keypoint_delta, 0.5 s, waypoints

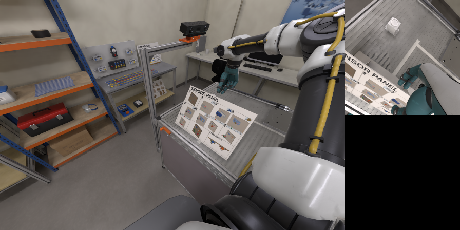R 265 332 565, -36 87 -35, 61 50 61, 42, tips 15 18 124, 24 75 126, 6 75 125, -10 40 66, -21 39 60. Base. Head -30 42. Camera 1544, 0 67 74, 100 0 0

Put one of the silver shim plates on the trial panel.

R501500499497498498503502503t500499500i500500500m500501500r500500500l500500500 B504509500
